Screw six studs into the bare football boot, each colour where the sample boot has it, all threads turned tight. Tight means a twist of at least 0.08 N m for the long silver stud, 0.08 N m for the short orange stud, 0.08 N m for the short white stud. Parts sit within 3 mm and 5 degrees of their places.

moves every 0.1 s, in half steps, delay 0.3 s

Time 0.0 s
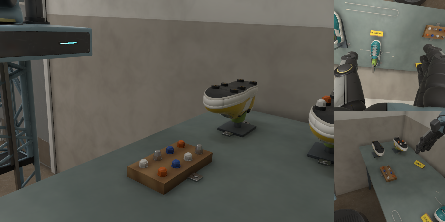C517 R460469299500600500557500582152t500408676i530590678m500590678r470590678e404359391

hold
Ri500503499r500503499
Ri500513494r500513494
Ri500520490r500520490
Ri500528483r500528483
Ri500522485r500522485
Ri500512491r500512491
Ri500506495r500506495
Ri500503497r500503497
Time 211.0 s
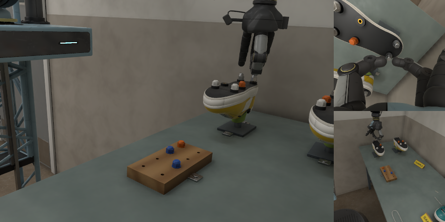C517 R564528442500600500503500600011t500482658i530623659m500516660r470624657e478389410

R499500498500406500500
R499500498500406500500
R500502500500406500500
R502504499502404499500
R499504498502404499500
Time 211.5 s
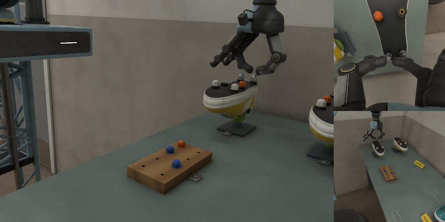C517 R564528441500600500430500572011t500482658i530623659m500516660r470624657e479392401

R499504498500406500500
R500504500500408500500
R502504499500410500500
R499502498500440500500
R500500500500476500500
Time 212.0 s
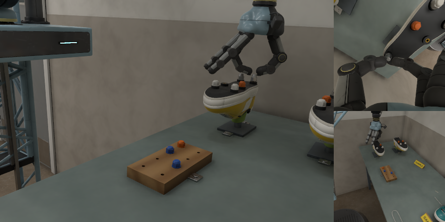C517 R564529441500600500400500491011t500482658i530623659m500516660r470624657e481399389

R500500503
hold
Rt500501500i500502498m500499500
Rt500505500m500496500
R500500500502502499500m500495500
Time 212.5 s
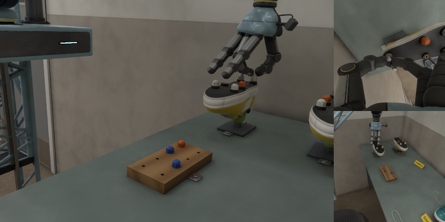C517 R564530441499600500410499456011t500482658i530623659m500516660r470624657e482403383

R500500500502508499500t500505500m500495500
R497500500500512500500t500499499m500495500
R497500500498528501500t500504497i500502498m500494496
R500502500500548500500t500509493i500498501m500486491r500496503
R500502500500568500500t500515490i500495504m500480486r500492507
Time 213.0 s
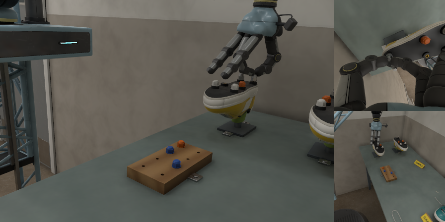C517 R564529441500600500408500460004t500485659i530622660m500512661r470624657e482403383

R500500500500584500500i500493506m500479486r500492506
R500500500500592500500t500515491i500494504m500478486r500492506
R498500501500594500500i500496503r500492506
R500500500501596502500i500496503r500492505
R500500500501598502500i500494504r500492505
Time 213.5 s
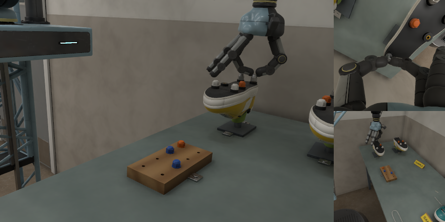C517 R564530441500600500401500516004t500484658i530613667m500512660r470616664e481398390

R500500500498596501500i500497502r500492505
R498502501498596501500m500478485r500492505
R497502500500596500500i500499500r500493504
R499502498500596500500
R497502500500596500500
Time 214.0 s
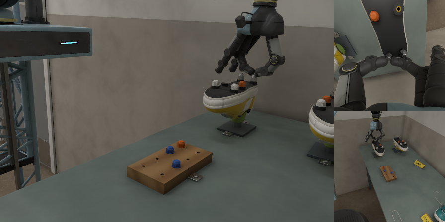C517 R564529441500600500459500591004t500485659i530607671m500512660r470604672e479391405

R498502501500598500500i500496502r500498501
R498502501501598502500i500494503r500498501
R498500501501596502500
R497502500500596500500i500495502
R498502501500596500500i500496502r500499500
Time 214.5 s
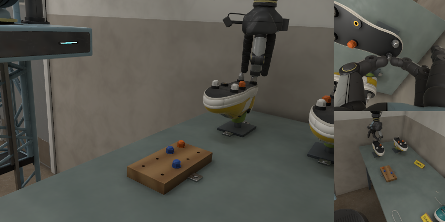C517 R564529441500600500547500588004t500485659i530602673m500512660r470598675e478388416

R498500501500598500500i500496502
R498500501500598500500
R498500501500600500500i500497501r500498501
R498502501500600500500
R498502501500600500500
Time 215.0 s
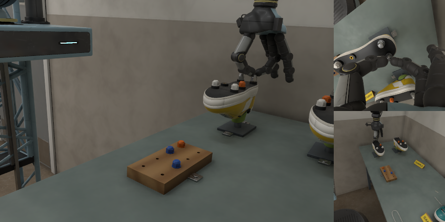C517 R564529441500600500597500526004t500485659i530597676m500512661r470597676e477386425

R498500501500602500500
R498500501500602500500
R498502501500598500500
R498502501500596500500
R500502500501596502500
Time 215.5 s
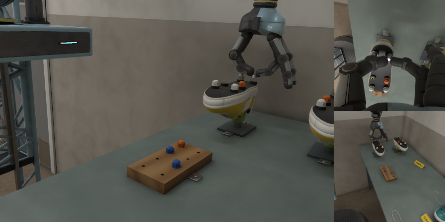C517 R564529441500600500578500437004t500485659i530594677m500512661r470595676e476385437

R500502500500596503500
R500500500498578501500
R500500500499542498500
hold
hold
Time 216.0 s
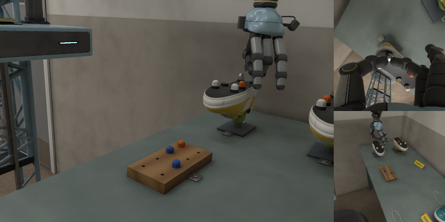C517 R564529441499600500500500400004t500485659i530594677m500512660r470595677e475387448

R500500500t500512493m500482488
R500498500498494501500t500505497m500492496
R500496500498484501500t500499500m500500501
R500494500500470500500m500501500
R500494500500442500500t500498500
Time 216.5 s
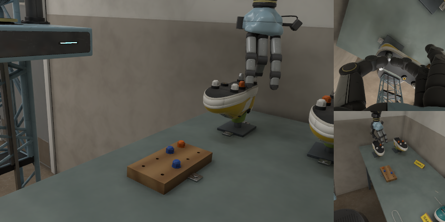C517 R564529441500600500489500401004t500485659i530594677m500512661r470595677e474387451

R500496500500416500500m500502499
R500498500500402500500t500497500i500513494m500503500r500512493
R500498500500400500500i500520489m500503500r500517491
R500498500500400500500t500499500i500523486r500523486
R500500500500400500500t500500499r500517488
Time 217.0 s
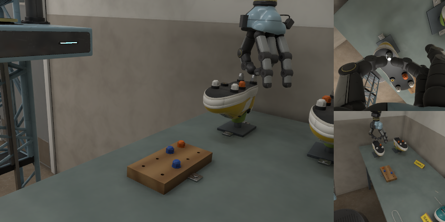C517 R564528441500600499539499408007t500483659i530594676m500513660r470595676e475386446

R500500500501400502500i500511491r500510492
R500500500501400502500i500507494r500505496
R500500500500400500500m500500499r500503497
R497500500500402500500r500505496
R498500501500402500500i500501499r500504496
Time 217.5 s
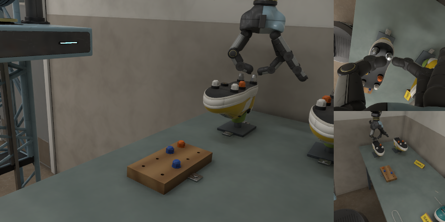C517 R564528441500600500597500477010t500482658i530620661m500516661r470618663e475385434

R500500500500400500500
R500500500500400500500e503506462
R499498498500402500500
R499500498500402500500
R499500498500400500500
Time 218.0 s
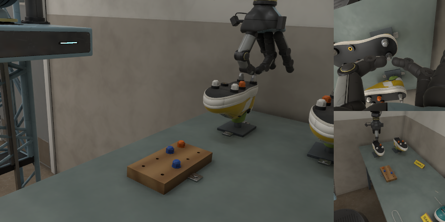C517 R564528441500600499576501565010t500482658i530624657m500516660r470624657e477386422

R497500500501402502500
R498500501500404500500
R500500500502406499500
R499500498500406500500
R499500498500404500500
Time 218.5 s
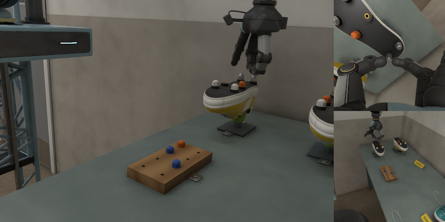C517 R564528441500600500494500600010t500482658i530625657m500516660r470624657e478389411

R500500500500404500500
R500502500500406500500
R500504497500406500500
R499504498500404500500
R499504498500406500500
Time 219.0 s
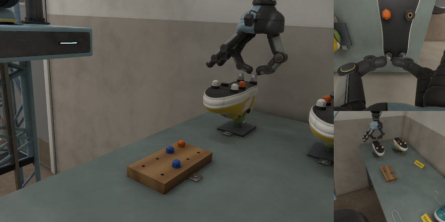C517 R564528441500600500419500558010t500482658i530625657m500516660r470624657e479393399

R500504500500408500500
R500504500500410500500
R500502500502438499500
hold
hold
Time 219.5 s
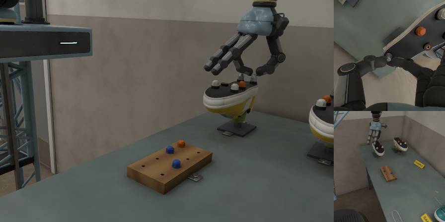C517 R564529441500600499403500474010t500482658i530625657m500516660r470624657e481400387

hold
Rt500501500m500499500
R500500500500502500500t500504500m500496500
R500500500500508500500t500505500m500495500
R500500500500516500500m500495500
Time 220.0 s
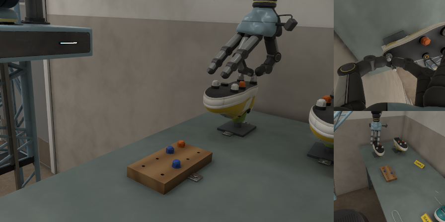C517 R564530441500600500410500457010t500482658i530625657m500516660r470624657e482403384

R499500498500532500500t500499500m500495500
R499502498500550500500t500504497i500497502m500492496r500498502
R500502500498572501500t500509494i500493506m500485490r500494505
R500502500501586502500t500515491i500493506m500480486r500493506
R500500500501592502500t500514491i500492506r500492506
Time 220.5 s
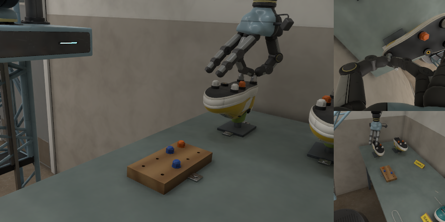C517 R564530441500600500404500474004t500484659i530625657m500512661r470624657e481401385

R500500500500596500500t500515491i500492506m500478486r500492506
R500502500498598501500i500492506r500492506
R500502500500596500500i500492505r500492505
R500502500500596500500i500492505m500478485r500492505
R500502500500596500500i500492505r500492505
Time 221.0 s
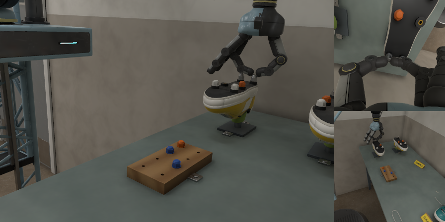C517 R564530441500600500415500553004t500484658i530613666m500512660r470614665e480395396

R500502500501596502500i500492505r500492505
R500502500501596502500i500493504r500492504
R500502500500598500500r500493504
R500502500500598500500
R500502500500596500500i500498501r500496502
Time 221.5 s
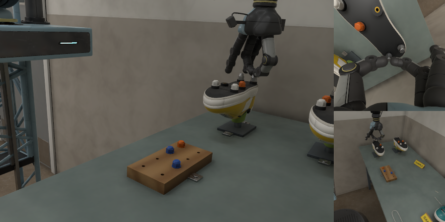C517 R564530441500600500488500599004t500485658i530601674m500512660r470602673e479390408

R500502500500596500500
R500502500500596500500
R500502500501596502500
R499502498501598502500
R499502498500600500500
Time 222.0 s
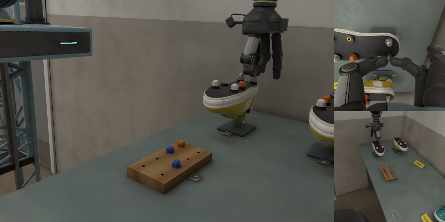C517 R564530441500600500571500570004t500485658i530598675m500512661r470595676e477387419

R499502498498600501500
R499502498500600500500
R499502498500602500500
R497502500500602500500
R497502500500600500500
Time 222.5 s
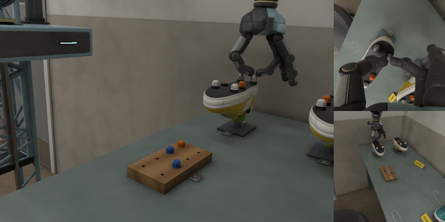C517 R564530441500600500597500476004t500485658i530597676m500512661r470595677e476386433

R497502500500598500500
R497502500498598501500
R497502500498596501500
R497502500500596500500
R498502501500572500500
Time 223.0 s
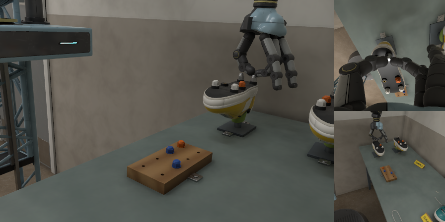C517 R564529441500600500547500412004t500485658i530597676m500512661r470595677e475386442

R500502500500532500500
hold
hold
R500500500t500510494m500484490
R500498500500496500500t500503498m500495497
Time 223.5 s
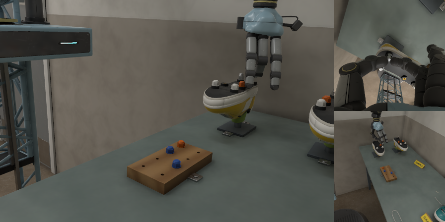C517 R564529441500600500489500401004t500485658i530597676m500512661r470595677e475387451

R500496500500484500500t500499500m500501500
R500494500500470500500
R500494500500442500500t500498500
R500496500500414500500t500497500i500506497m500503500r500507497
R500496500500402500500i500515491m500503500r500517491
R500496500500400500500t500499500i500516490r500519489
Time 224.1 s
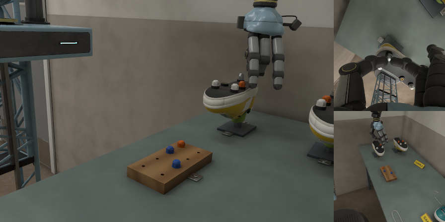C517 R564529441500600500500500400004t500484658i530597676m500512660r470595677e474387449

R500498500500400500500i500515490r500515490
R500500500500400500500i500514489r500512491
R500502500500400500500i500510492r500511491
R498500501500400500500i500507494
R498500501500402500500
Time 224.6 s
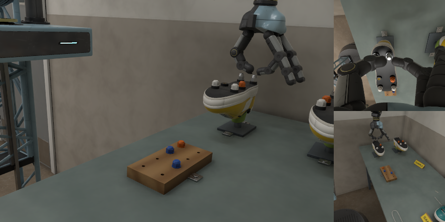C517 R564528441500600500577500436010t500482658i530613666m500515661r470613666e475385439

R500500500500402500500r500502498
R500500500500400500500
R500500500500400500500
R497500500500402500500
R497500500500402500500
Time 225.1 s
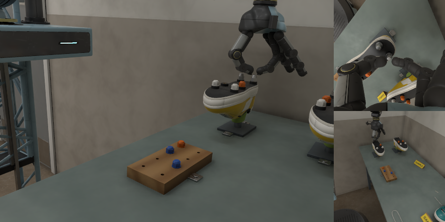C517 R564528441500600499595500532010t500482658i530624657m500515661r470624658e476386425

R500500500500400500500
R500500500500400500500e505510461
R499500498501402502500
R499500498500404500500
R499500498502406499500
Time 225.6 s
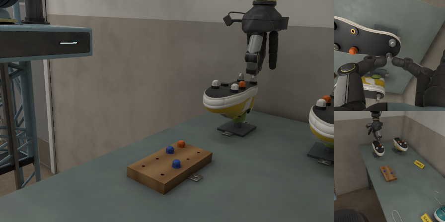C517 R564528442500600499539501592010t500482658i530624657m500515661r470624657e477387415

R497500500500406500500
R500500500500404500500
R500500500500404500500
R499502498500406500500
R499504498500406500500
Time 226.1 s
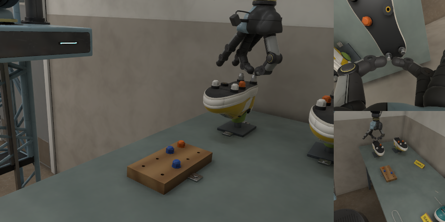C517 R564529441500600500444500583010t500482658i530624657m500515661r470624657e479392402

R500504500500404500500
R502504499500406500500
R502504499500408500500
R499504498500410500500
R499502498502438499500
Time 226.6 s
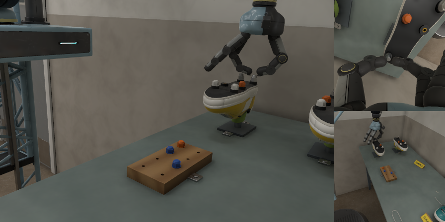C517 R564529441500600500401500517010t500482658i530624657m500515661r470624657e480397392

hold
hold
hold
Rt500501500m500498500
R500500500500502500500t500505500m500495500
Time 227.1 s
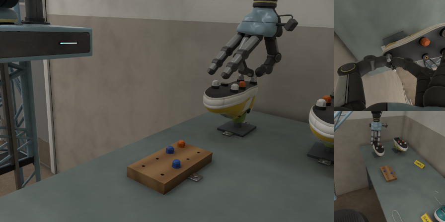C517 R564530441500600500410500456010t500482658i530624657m500515661r470624657e482403384

R500500500500508500500m500494500
R498500501500516500500t500505500m500494500
R498500501500532500500t500502498m500495497
R498502501498550501500t500507495i500495504m500487492r500495504
R500502500498572501500t500512491i500493506m500480486r500493506
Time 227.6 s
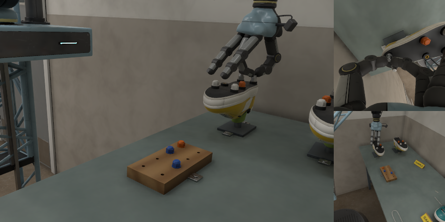C517 R564530441500600500409500459005t500484659i530624657m500512661r470624657e482402384

R500502500500586500500t500514490i500492506m500478484r500492506
R500502500500594500500t500515491i500492506m500477484r500492506
R500502500500596500500i500492506r500492506
R500500500500596500500i500492505r500492505
R500502500500596500500i500492505r500492505
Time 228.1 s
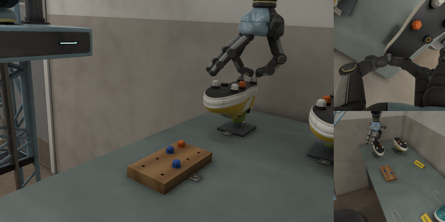C517 R564530441500600500401500511004t500484658i530618662m500512661r470618662e481398391

R500502500501596502500i500492505r500492505
R500502500501596502500i500492505r500492505
R500502500500596500500i500492505m500476484r500492504
R500502500500596500500i500493504r500491504
R500502500500598500500
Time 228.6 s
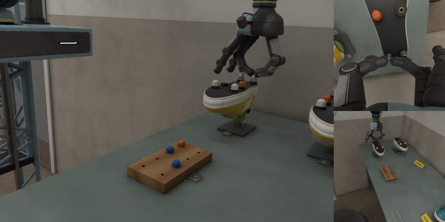C517 R564530441500600500446500584004t500484659i530606670m500512661r470606670e479392403

R500502500500598500500
R500502500500596500500
R500502500500596500500
R500502500501596502500
R500502500501596502500
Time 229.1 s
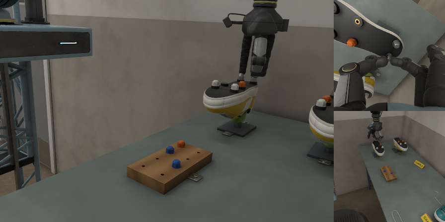C517 R564530441500600500534500594004t500485659i530597676m500512661r470596675e478388415

R499502498500598500500
R499502498500600500500
R499502498500600500500
R499502498500600500500
R499502498498602501500
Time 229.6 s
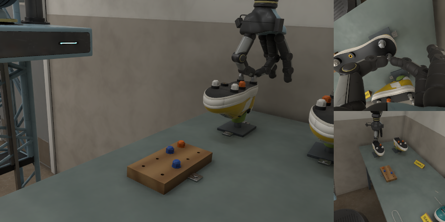C517 R564530441500600500595500532004t500485659i530597676m500512661r470595675e477386426

R497502500498602501500
R497502500500600500500
R497502500500600500500
R497502500500600500500
R497502500500600500500
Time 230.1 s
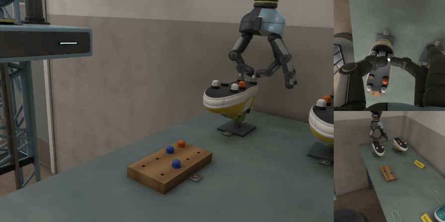C517 R564530441500600500581500442004t500485659i530597676m500512661r470595675e476386438

R497502500500596500500
R500502500498568501500
R500502500498528501500
hold
R500502500500500500500
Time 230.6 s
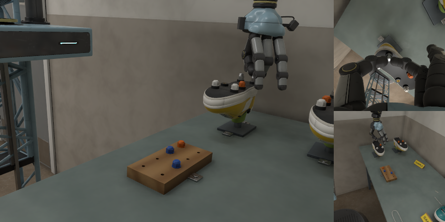C517 R564530441500600500502500400004t500485659i530597676m500512661r470595675e475387449

hold
Rt500513492m500478485r500499501
R500500500500498500500t500506496m500489494
R500498500500496500500t500499500m500499500r500500499
R500496500500488500500m500501500r500500499
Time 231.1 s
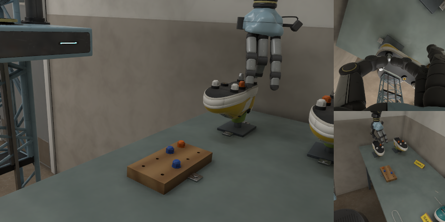C517 R564530441500600500488500401004t500485659i530597676m500512661r470595675e475387451

R500496500500476500500t500499500
R500496500500450500500t500498500m500502500r500501500
R500496500500422500500t500497500i500512493m500504500r500514494
R502496499500406500500t500498500i500520488m500503499r500517491
R500496500500400500500i500520487r500520488
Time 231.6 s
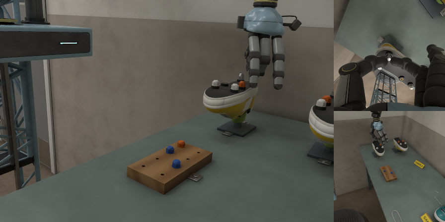C517 R564529441500600500502500400005t500484659i530597676m500513661r470595675e475387450

R500498500500400500500t500500499i500513490r500517488
R500500500502400499500i500506495r500512491
R500500500502400499500i500505496r500507494
R499500498500400500500r500504497
R498500501500402500500i500505496
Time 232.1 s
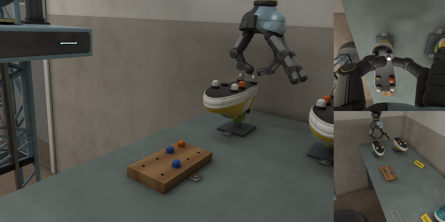C517 R564528441500600499579500438010t500482658i530616664m500516660r470619662e475385440

R498500501500402500500i500505496
R500500500500400500500e504502463
R500500500500400500500
R498500501500400500500
R499500498500402500500
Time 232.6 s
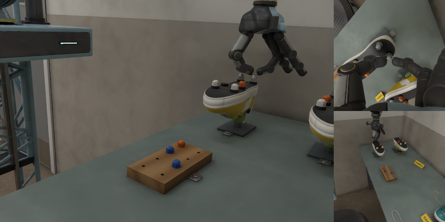C517 R564529441500600500596500527010t500482658i530623659m500516660r470625657e476385428

R499498498500402500500
R500500500500400500500
R498500501500402500500
R497500500500404500500
R499500498500404500500
